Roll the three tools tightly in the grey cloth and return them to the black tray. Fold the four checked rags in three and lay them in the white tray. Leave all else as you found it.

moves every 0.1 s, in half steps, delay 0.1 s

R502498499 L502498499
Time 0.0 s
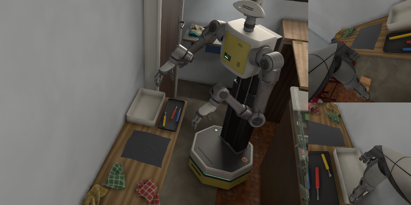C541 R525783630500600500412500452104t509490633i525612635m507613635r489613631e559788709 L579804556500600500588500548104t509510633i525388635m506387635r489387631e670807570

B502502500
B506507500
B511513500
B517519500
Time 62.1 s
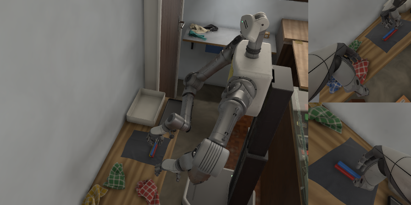C541 R509827531500600499402500518029t515528634i525573635m507574635r489574632e570764607 L525804459500600500590500456084t510499634i525399636m506398635r489398631e553684395

R526492528 L492516531t502490500i500508500m500511500r500510500
R526492526502498499500 L493516535t502490500i500510500m500511500r500510500
R523494525 L493516535t502489500i500510500m500511500r500511500
R523498523500500500500e506500523 L491518536t502490500i500510500m500510500r500511500
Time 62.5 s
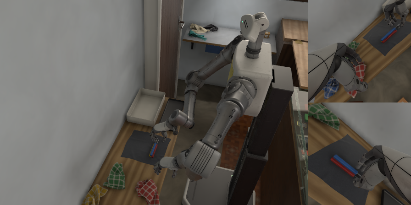C541 R514826536499600500402500517029t515528634i525573635m507574635r489574632e573766613 L523808466500600500590500455060t513487634i525409635m506412635r489411631e547690398

R522500521500502500500 L491518537t502491500i500510500m500510500r500511500
R522498519 L492516541501498502500t501491500i500511500m500505500r500505500e465534526
R522500519501504502500 L493516545501494502500t500498500i500505500m500505500r500505500e461536531
R522502519501506502500 L494518549501492502500t500498500i500504500m500504500
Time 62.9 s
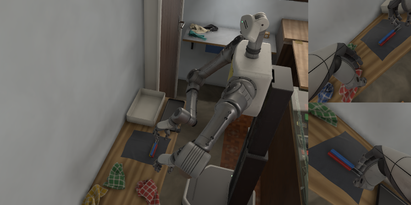C541 R518826540499600500402499519029t515528634i525573635m507574635r489574632e575766618 L520812474500600501590501457036t514475634i525422635m506423635r489422631e540697402

R520502522501506502500 L493520553501490504500t500501500i501500500m500501500r500503500
R522502519501506504500 L492520556501488504500t501491498i500506499m500502499
R521502517501506504500 L492518556501488504500t500500501i500501500m500501500
R519504516501508502500 L493518553499490504500t499500500e468548544
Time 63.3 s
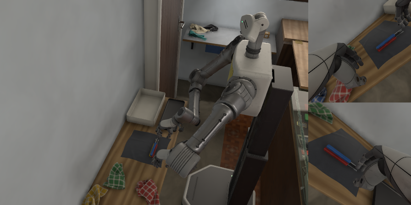C541 R523826545496600500403496524029t515528634i525573635m507574635r489574632e580768622 L518818487498600502594503465028t515471633i525427635m506426635r489426631e531711412

R518504514501508502500 L496520547499492504500t500491498i499505499m500504499e471544545
R516504512501506504500 L495520543501492502500t500499500i500501500m500499500
R515504509 L495518536501494502500
R514506505 L497518528501496502500m500498501
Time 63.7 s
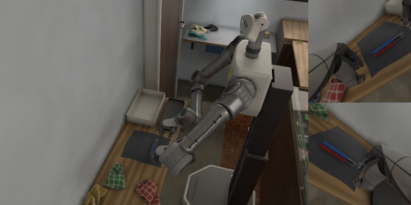C541 R526827547495600501404495528029t515528634i525573635m507574635r489574632e583770623 L516822495496600502595504470025t515469633i524428635m506427635r489426631e527718419

R511504503500502500500 L499518519
R509504502 L498518517
R506506500 L497518513
R506508500e496498499 L499518513e492516519
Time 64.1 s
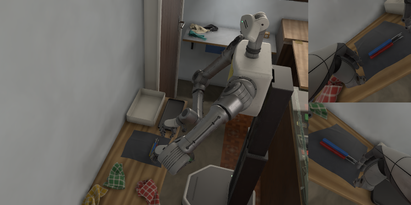C541 R527829548495600501404495529029t515528634i525573635m507574635r489574632e585771623 L515826499496600502596505471029t515472634i525427635m506426636r489426631e526724423

R508508500 L499518511
R507506502 L498514509
R506506500 L502510506
R504504501 L501508504
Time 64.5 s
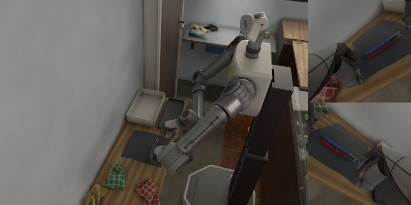C541 R528831548495600501404495529029t515528634i525573635m507574635r489574632e585771623 L515830501496600502596505471029t515472634i525427635m506426636r489426631e525727426

hold
hold
L502498501
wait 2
R502504501 L502502501
R502508501 L502508501
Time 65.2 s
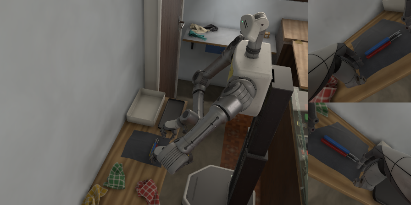C541 R529831548495600501404495529029t515528634i525573635m507574635r489574632e585771623 L514831502496600502596505471029t515472634i525427635m506426636r489426631e525728427

R502512499 L502512501
R502514499502498499500 L502514501
R502516501 L502516501499498502500
R502516501 L502516501e499512511
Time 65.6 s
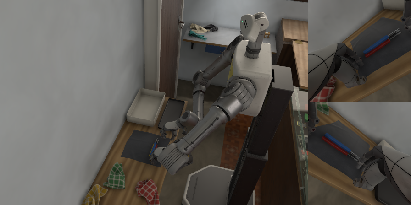C541 R529834547495600502404495528029t515528634i525573635m507574635r489574632e586772622 L515834502496600502596505471029t515472634i525427635m506426636r489426631e526730427

R504512501 L504512501e498508509
R503508503 L504506501e499504504
Rt500499500 L502504501
hold
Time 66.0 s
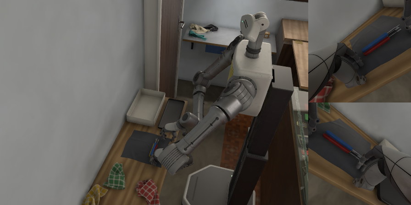C541 R529836547495600502404495528028t515529634i525573635m507574635r489574632e586772621 L515837502495600501596505472028t515471634i525427635m506426636r489426631e526732429

R501506502 Lt500502501
hold
Rt500499501i500499500m500498500r500498500 Lt500500501m500502500r500502500
R501506502t500503501i500496500m500495500r500494500 L501504502t501496500i500504500m500505500r500505500
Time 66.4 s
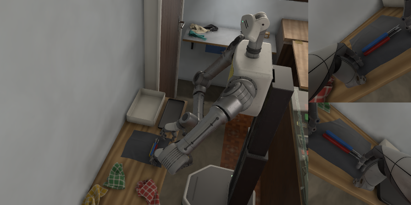C541 R529837547495600501404495528029t515528634i525573635m507574635r489574632e586772621 L515837502495600501596505472029t515471634i525427635m506426636r489426631e526731429

R497506505m500495500 L499504502t501495500m500505500r500505500
R495506505t501505500i500496500m500495500r500494500 L495504503t501495500i500504500m500506500r500505500
R493508506t501506500i500496500m500495500r500494500 L491506504t501494500i500504501m500506500r500505500
R491508506t501508499i500496500m500495500r500494500 L490506503t501492499i500504500m500506499r500505500
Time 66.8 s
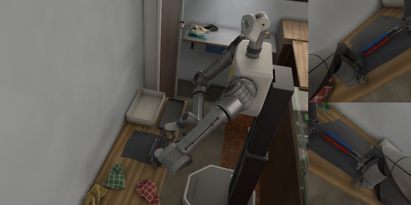C541 R528836547496600501404495528025t515528635i525569635m507568635r489568632e586772621 L515836502495600501596505472024t515471635i525431635m506432636r489431631e526731429

R491508506t502509499i500496500m500494500r500494500 L490506503501500502500t502490499i500505500m500506500r500505500
R489508507t502511499i500495500m500494500r500494500 L488506503t502490499i500506500m500505500r500505500
R491508506i500495500m500494500r500494500 L490506503t501492499i500505500m500505500r500505500
R493508506t502509499i500495500m500494500r500494500 L492506502t501492500i500506500m500505500r500505500
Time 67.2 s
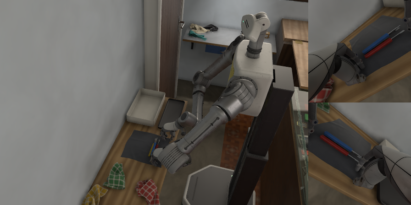C541 R527836548496600501404496528016t515530635i525564635m507561636r489560632e585771621 L513836502496600501596505472013t516467635i525436636m506440636r489438631e525731429

R495508505t502510499i500495500m500494500r500494499 L494506502t501492499i500506500m500505500r500505500
R495508505t502510499i500495500m500494500 L494506502t502491499i500506500m500505500r500505500
R495508505t502509499i500495500m500495499r500497500 Lt502489499i500507499m500505500r500505500
Rt502509499i500495499r500499500 Lr500504500
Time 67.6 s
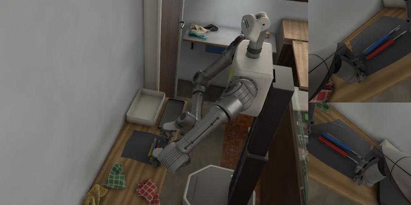C541 R526836548496600501404496528004t516536635i525558636m507554636r489552631e585771621 L512836503495600501596505472002t516463635i525443636m506446636r489444632e525731430

Rt502510499i500495499 Lt501491499
Rt502509499 Lt502490499
Rt502510499 L499506502t502486496i498505498m500503498
Ri499500500 Lt503477492i497510496m500505497
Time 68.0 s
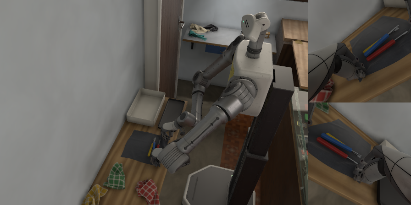C541 R526836548496600501404495528000t517540636i525552635m507551635r489551631e585771621 L512836503495600501596505472000t517459636i525448635m506448636r489448632e525731430

Rt502512496i499497499m499498499 Lt503472489i496512495m499507496
Rt503520493i498492497m499496498 Lt503475489
Rt503527489i497488495m499494497 L500504500t503476490i497513494
Rt503526490m500493497 Lt503476490i499515494
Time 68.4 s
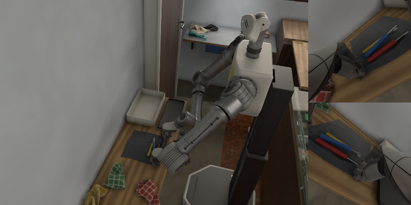C541 R525836548495600501404495528000t517543635i525552635m506551635r489551631e585771621 L511837503495600501596505472000t518455635i522446636m506453634r489448632e525731430

Rt503525490 Lt503476490
Rt503525490 Lt503477490
Rt503525490 Lt502478490i493511495
Rt503525490 Lt502478490
